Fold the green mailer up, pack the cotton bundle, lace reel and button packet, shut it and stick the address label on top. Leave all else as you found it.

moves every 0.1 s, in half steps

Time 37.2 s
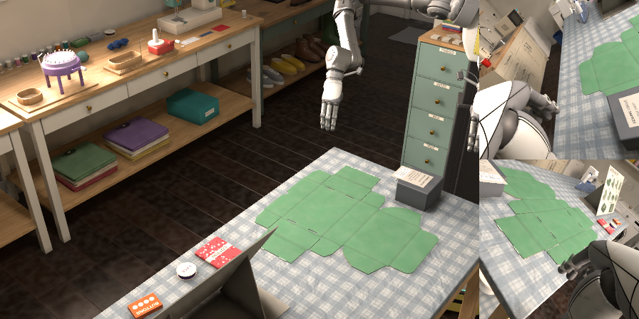C533 R578761719500600500468500405103t509490633i525612635m507613635r489613631e602673822 L675735636500600500532500595104t509510633i525388635m506387635r489387631e759652630

R503498502 L503498502
R503504502 L503504502
R503516502e497518496 L502518501e497520501
R502528501e497532496 L502530501e497536501
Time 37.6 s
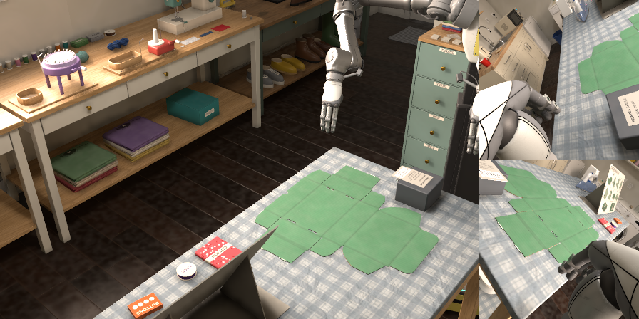C533 R578764719500600500468500405103t509490633i525612635m507613635r489613631e602675822 L675739636500600500532500595104t509510633i525388635m506387635r489387631e758654630

R502534501e497536496 L503534502e500540500
R503524499e497526496 L503524499e500530500
Le497514501
R503498502 L503498502
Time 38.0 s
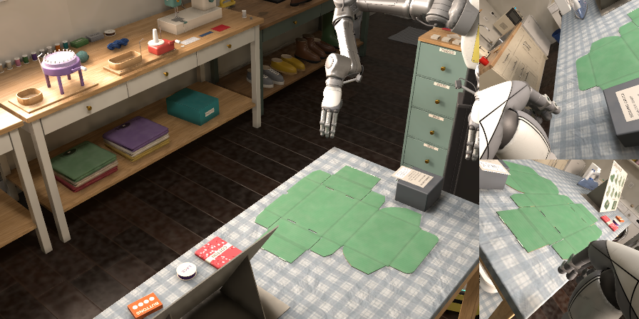C533 R578769719500600500468500405103t509490633i525612635m507613635r489613631e602681822 L675743636500600500532500595104t509510633i525388635m506387635r489387631e759660629

hold
hold
hold
hold
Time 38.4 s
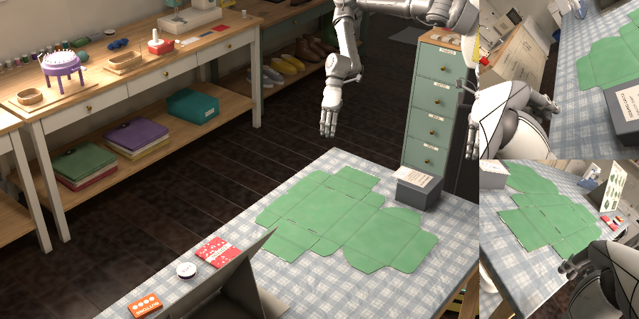C533 R578769719500600500468500405103t509490633i525612635m507613635r489613631e602681822 L675743636500600500532500595104t509510633i525388635m506387635r489387631e759660630

B499497501
B497492503
B495487505
B494483506
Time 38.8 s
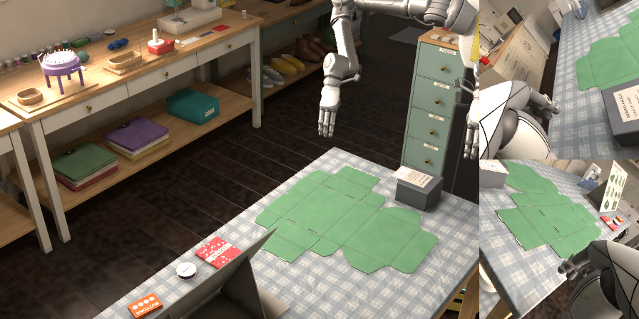C533 R575769720500600500469500405103t509490633i525612635m507613635r489613631e599681822 L673743638500600500531500595104t509510633i525388635m506387635r489387631e757660632

B493478507
B491473509
B489468511
B488464513
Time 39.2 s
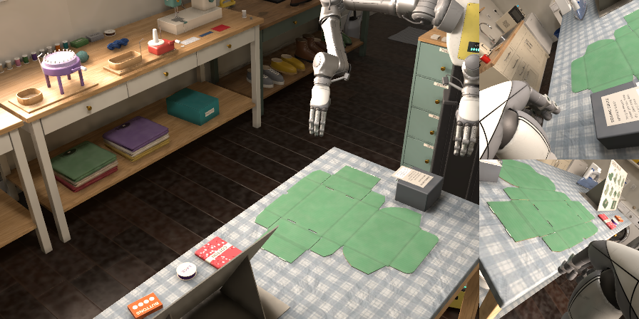C533 R568769722500600500471500404103t509490633i525612635m507613635r489613631e588681826 L667743643500600500529500596104t509510633i525388635m506387635r489387631e751660639

B487461514
B485457515
B484453517
B483450518
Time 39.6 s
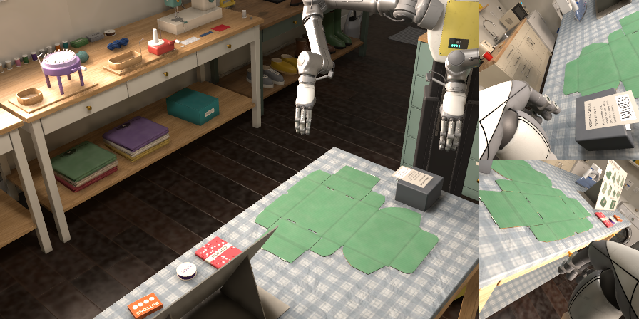C533 R552769727500600500476500403103t509490633i525612635m507613635r489613631e570681830 L656743653500600500524500597104t509510633i525388635m506387635r489387631e741660652

B482447518
B481444519
B481442521
B480440521
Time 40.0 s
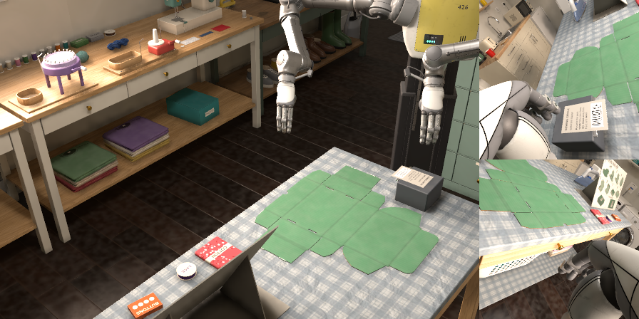C533 R534769731500600500482500402103t509490633i525612635m507613635r489613631e546681835 L642743663500600500518500598104t509510633i525388635m506387635r489387631e728660667

B480439521
B479438522
B479437523
B479436523
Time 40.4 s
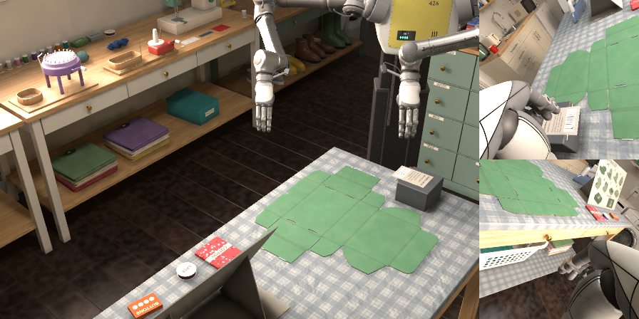C533 R514769734500600500488500401103t509490633i525612635m507613635r489613631e519681839 L626743674500600500512500599104t509510633i525388635m506387635r489387631e712660683

B479436522
B479436522
B479437522
B480438522
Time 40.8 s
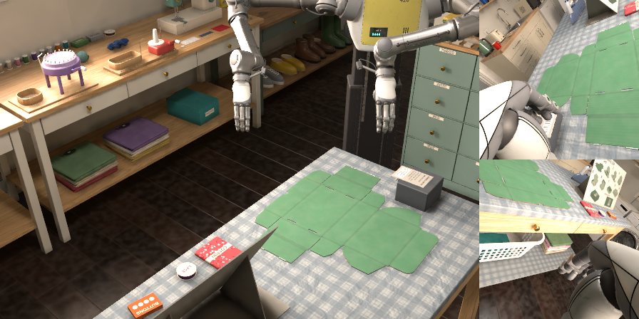C533 R493769736500600500495500400103t509490633i525612635m507613635r489613631e491681841 L609743683500600500505500600104t509510633i525388635m506387635r489387631e694660698

B480440521
B481442520
B481444520
B482447519
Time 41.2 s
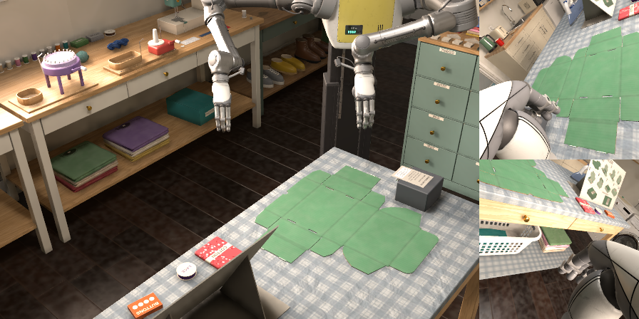C533 R474769737500600500501500400103t509490633i525612635m507613635r489613631e466681841 L593743691500600500499500600104t509510633i525388635m506387635r489387631e676660711

B483450518
B484453516
B485456515
B487460514
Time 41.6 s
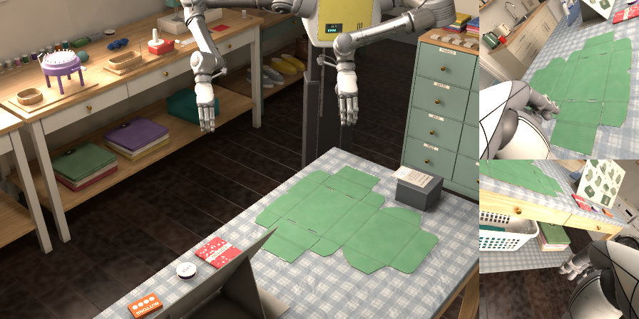C533 R460769736500600500505500400103t509490633i525612635m507613635r489613631e445681840 L581743696500600500495500600104t509510633i525388635m506387635r489387631e662660721

B488464513
B489468511
B490472510
B492477508
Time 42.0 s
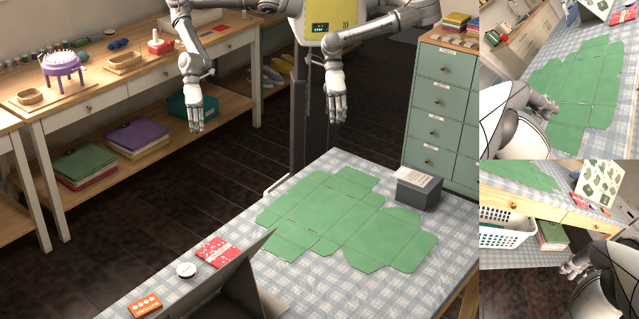C533 R449769736500600500509500400103t509490633i525612635m507613635r489613631e430681839 L571743700500600500491500600104t509510633i525388635m506387635r489387631e651660727

B494482507
B495487505
B497491503
hold
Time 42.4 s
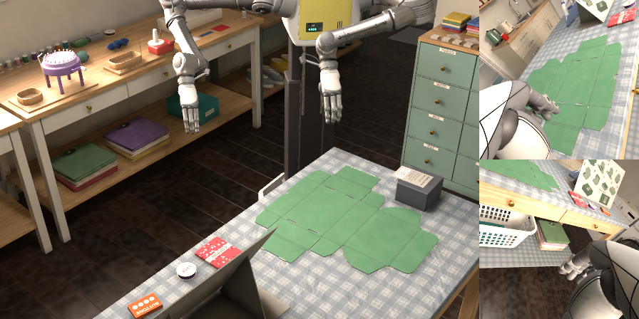C533 R445769735500600500510500401103t509490633i525612635m507613635r489613631e424681838 L568743701500600500490500599104t509510633i525388635m506387635r489387631e647660730

B500497502
B500494504
B501489507
B502484510
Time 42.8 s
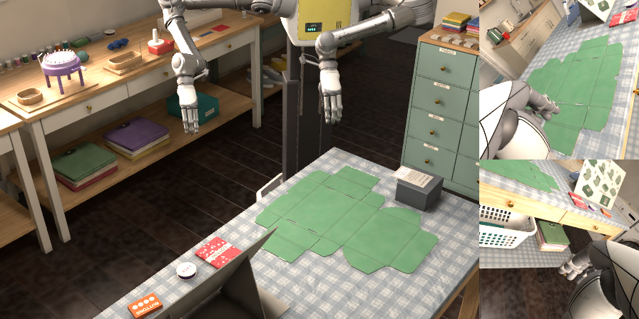C533 R444768733500600500511500401103t509490633i525612635m507613635r489613631e421681836 L568743700500600500489500599104t509510633i525388635m506387635r489387631e645660730

B502479513
B502474516
B502469519
B503465522
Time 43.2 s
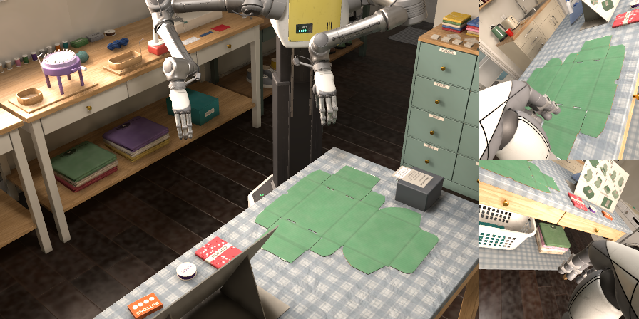C533 R438769725500600500516500401103t509490633i525612635m507613635r489613631e411681827 L563743698500600500484500599104t509510633i525388635m506387635r489387631e640660731

B503462524
B504458526
B504454529
B505450531
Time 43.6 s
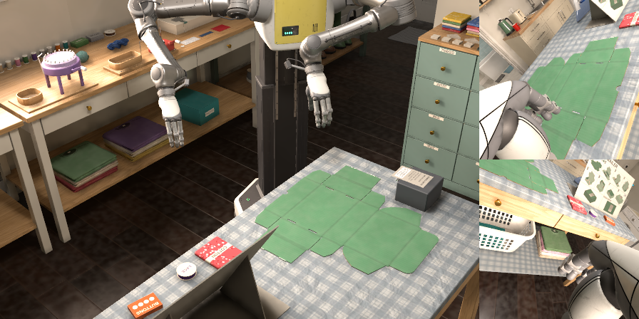C533 R430769711500600500524500403103t509490633i525612635m507613635r489613631e395681811 L557743694500600500476500597104t509510633i525388635m506387635r489387631e631660733

B505447533
B505445534
B505443536
B506441537
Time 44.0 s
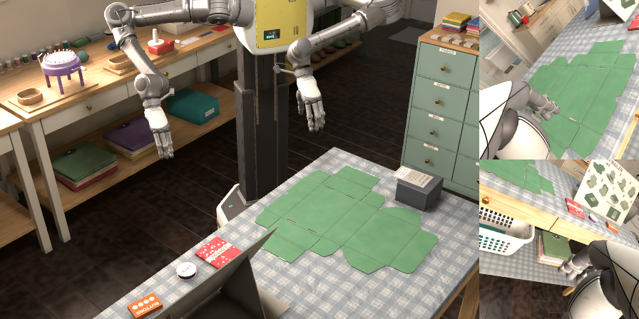C533 R421769692500600500533500406103t509490633i525612635m507613635r489613631e377681787 L548743688500600500467500594104t509510633i525388635m506387635r489387631e618660734

B507440538
B507439538
B506437539
B506437539
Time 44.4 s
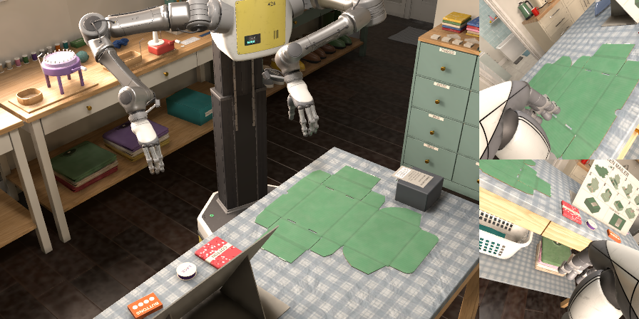C533 R413769666500600500545500411103t509490633i525612635m507613635r489613631e358681759 L540743678500600500455500589104t509510633i525388635m506387635r489387631e605660734

B506437539
B506437539
B506438539
B507440538
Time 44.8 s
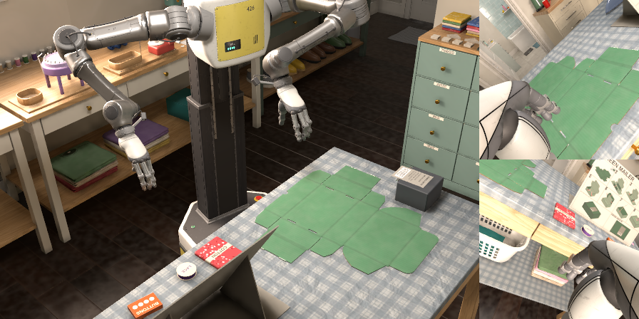C533 R408769643500600500555500417103t509490633i525612635m507613635r489613631e343681728 L532743669500600500445500583104t509510633i525388635m506387635r489387631e591660732

B506441537
B506443535
B505445534
B505448532
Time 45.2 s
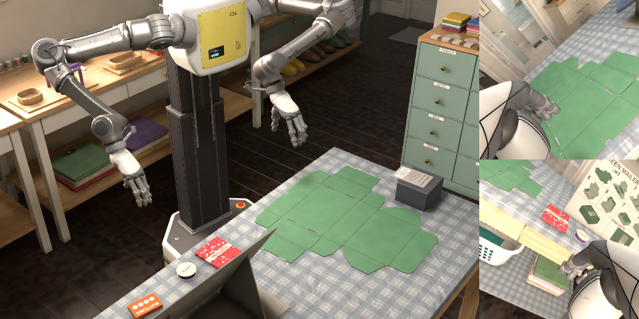C533 R406769621500600500564500423103t509490633i525612635m507613635r489613631e332681698 L527743660500600500436500577104t509510633i525388635m506387635r489387631e578660728

B504451531
B504455529
B504459526
B504462523
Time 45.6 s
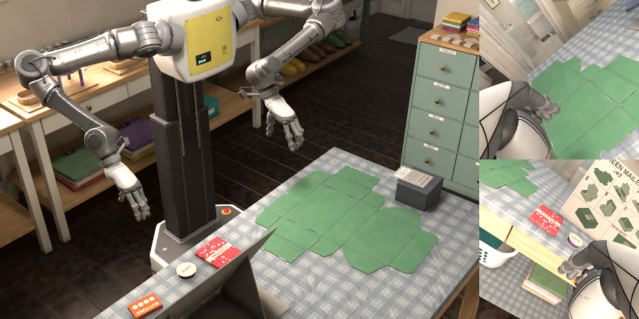C533 R406769604500600500570500428103t509490633i525612635m507613635r489613631e326681674 L524743653500600500430500572104t509510633i525388635m506387635r489387631e569660725

B503466521
B502470519
B502475516
B502479513
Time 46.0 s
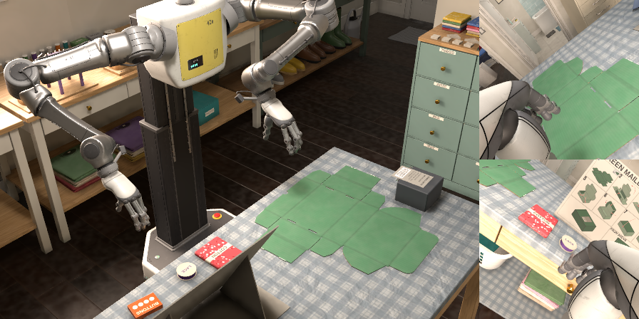C533 R407769593500600500574500432103t509490633i525612635m507613635r489613631e323681658 L522743648500600500426500568104t509510633i525388635m506387635r489387631e563660722

B501484510
B501490507
B500495503
hold
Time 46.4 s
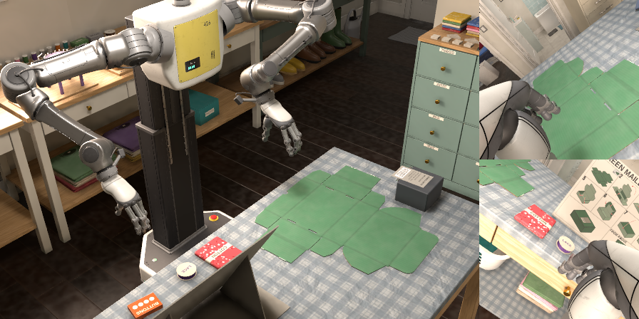C533 R407769589500600500575500433103t509490633i525612635m507613635r489613631e322681651 L521743646500600500425500567104t509510633i525388635m506387635r489387631e560660721

hold
hold
hold
hold
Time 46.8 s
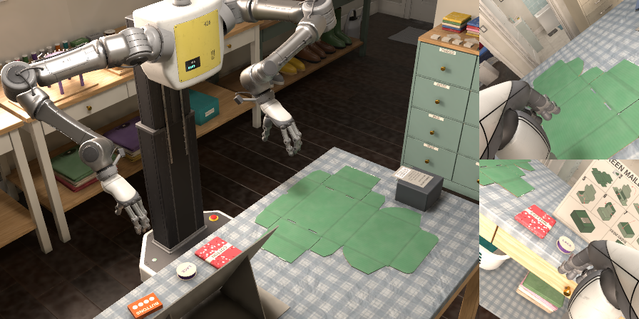C533 R407769589500600500575500433103t509490633i525612635m507613635r489613631e322681651 L521743647500600500425500567104t509510633i525388635m506387635r489387631e560660721

Lt500501500i500498500
Lt499508497i500490495m500494497r500498499
Lt498519491i500481489m500487492r500489494
Lt497524486i500475481m500479485r500479486
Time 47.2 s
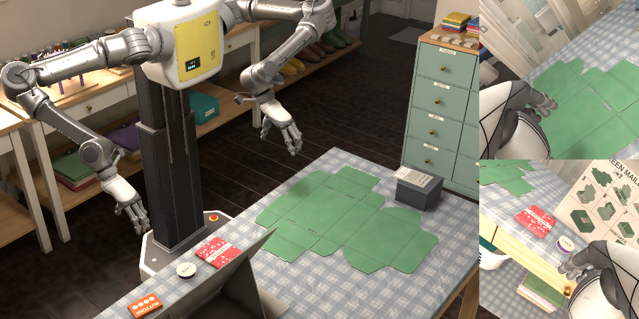C533 R407769589500600500575500433103t509490633i525612635m507613635r489613631e322681651 L521743647500600500425500567104t507523628i525375629m507379630r489380628e560660721

Lt498521485i500480483m500480484r500478484
Li500490489m500483485r500482484
Li500494493
Lr500494494
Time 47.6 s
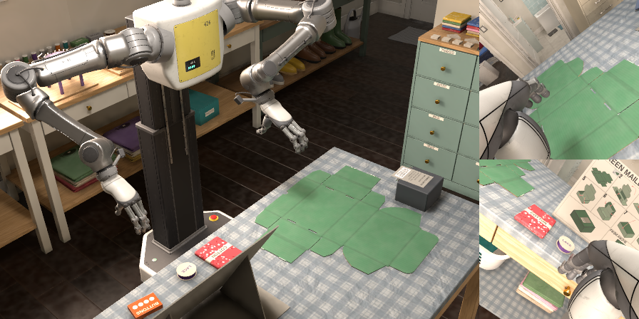C533 R407769589500600500575500433103t509490633i525612635m507613635r489613631e322681651 L521743647500600500425500567104t506539615i525359613m507358613r488359610e560660721

Lt500501499
Rt500499500i500502499 Lr500499499
Rt499492497i500511495m500506497r500503499
Rt498482491i500521488m500511493r500509495
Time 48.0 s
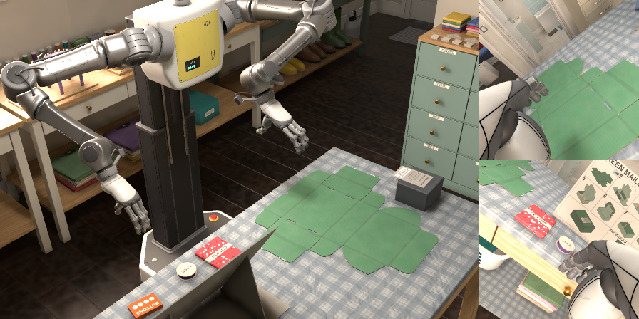C533 R407769589500600500575500433103t508486632i525619632m507616634r489615631e322681651 L521743647500600500425500567104t506539615i525357611m507358612r488357608e560660721

Rt497476485i500524482m500525482r500517489
Rt498480486i500518484m500524481r500524481
Rt499486490i500509490r500518485
Ri500505494m500507493
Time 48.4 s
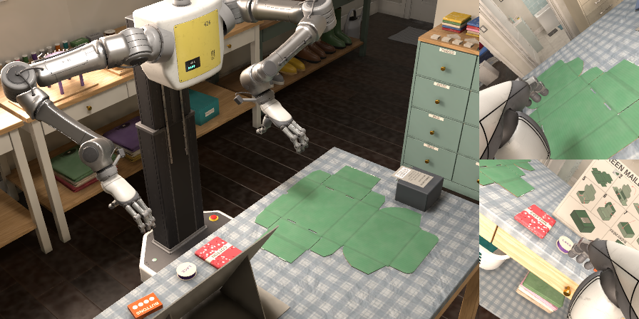C533 R407769589500600500575500433103t506463618i525640615m507641614r489639613e322681651 L521743647500600500425500567104t506539615i525357611m507358612r488357608e560660721

Rt500497496r500506494
Rt500498498i500502498
Rt500499498
hold
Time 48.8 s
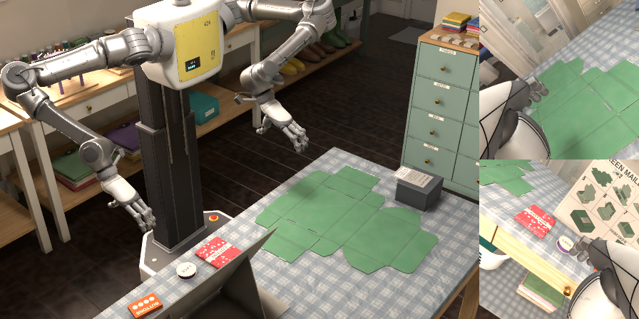C533 R407769589500600500575500433103t506461615i525642612m507642613r488643608e322681651 L521743647500600500425500567104t506539615i525357611m507358612r488357608e560660721

L493502505499498506500
L480506507497494517500e503512502
L467512509497490530500e508516507
L452514512496484544500e512520511
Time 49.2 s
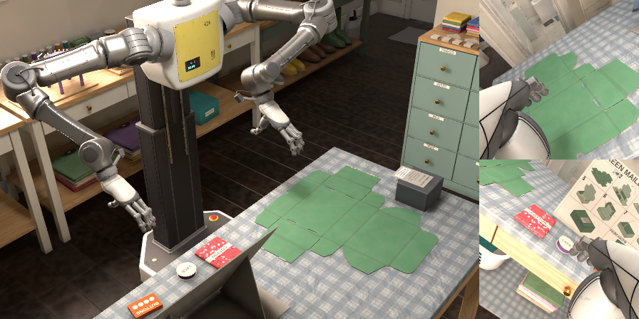C533 R407769589500600500575500433103t506461615i525642612m507642613r488643608e322681651 L515745647484599498423489562104t506539615i525357611m507358612r488357608e561661722

L436512512493476558500e520530521
L422502511492468571500e523540524
L414488509494460584500e526546531
L411470503498450598500e530552537
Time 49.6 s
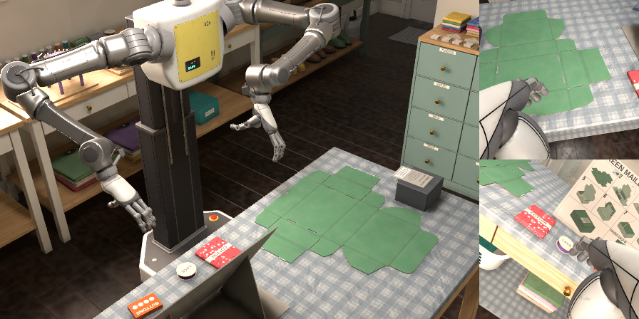C533 R407769589500600500575500433103t506461615i525642612m507642613r488643608e322681651 L496744648438577484426449543104t506539615i525357611m507358612r488357608e566668727

L420446492501440608500e532558545
L440420480502430618500e531564552
L471400470509422627500e532570562
L511388460516414635500e529574567
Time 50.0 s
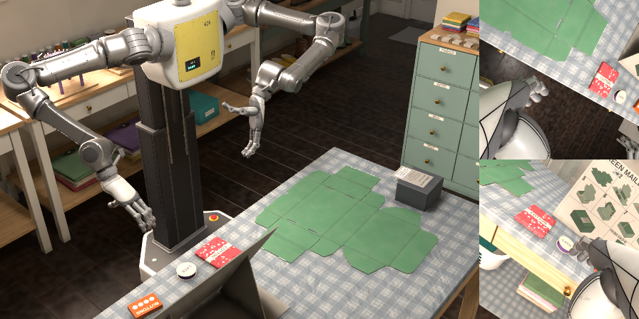C533 R407769589500600500575500433103t506461615i525642612m507642613r488643608e322681651 L485723641418510443480403511104t506539615i525357611m507358612r488357608e572680738

L561386452518408643500e524576571
L616398453522404648500e522578579
L668422459524404653500e516580582
L710458478523402655500e511580587
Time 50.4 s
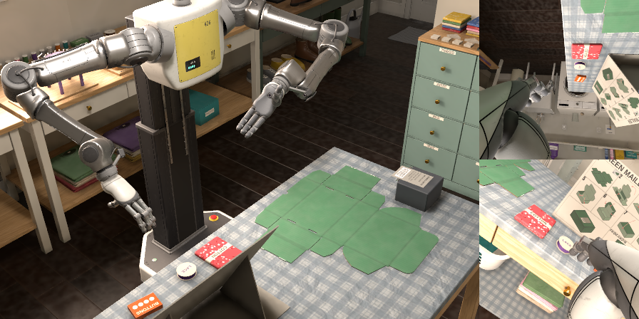C533 R407769589500600500575500433103t506461615i525642612m507642613r488643608e322681651 L516703629494471405573433515104t506539615i525357611m506358612r488357608e577693753

L740504502521398654500e506576588
L743538529517398654500e499570580
L726566547511402651500e495558566
L683576550507408642500e494540540
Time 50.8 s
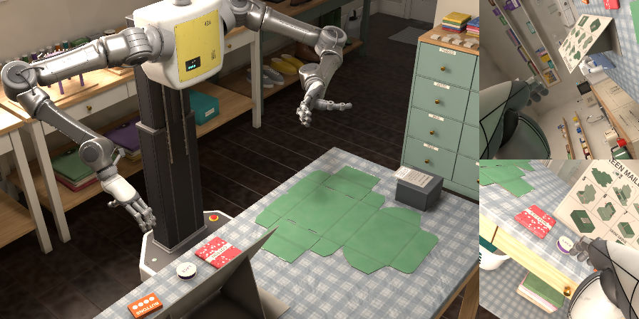C533 R407769589500600500575500433103t506461615i525642612m507642613r488643608e322681651 L568714636566523429568520570104t506539615i525357611m507358612r488357608e578705770

L633578545506418627500e492528514
L594588546508424612500e490526501
L567602552511428598500e489528499
L546610560515432588500e489528499
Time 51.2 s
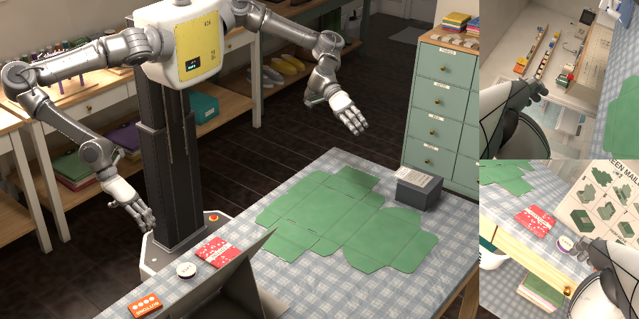C533 R407769589500600500575500433103t506461615i525642612m507642613r488643608e322681651 L586737647552579468494541591104t506539615i525357611m507358612r488357608e577711773

L527608566518436579500e489526499
L509598565519442568500e489524499
L495586562520450557500e490520497
L487572557519458547500e492516498
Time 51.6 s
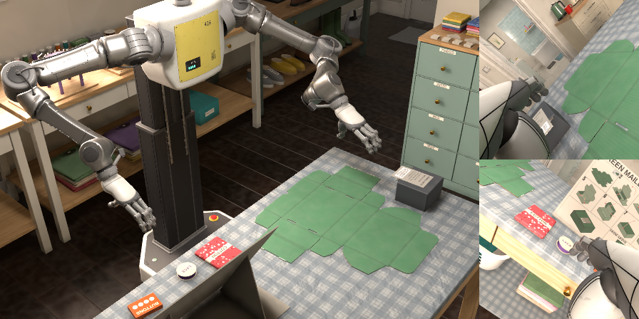C533 R407769589500600500575500433103t506461615i525642612m507642613r488643608e322681651 L587758661516599494444514582104t506539615i525357611m507358612r488357608e575716774

L481558549517464539500e492512498
L482544540515472531500e495510497
L485530531512480520500
L491516520508488511500
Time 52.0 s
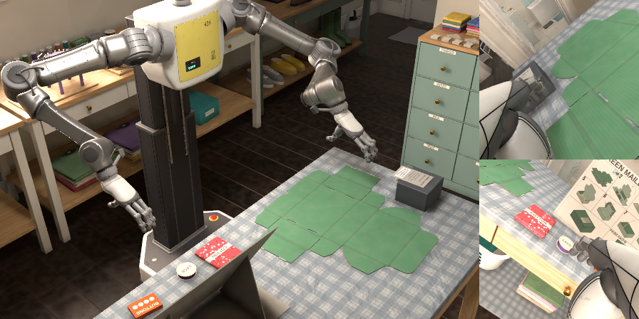C533 R407769589500600500575500433103t506461615i525642612m507642613r488643608e322681651 L582767669496600504429494570104t506539615i525357611m507358612r488357608e573719774

L495504509504496505500
L498500503
hold
L501498503500500500500
hold
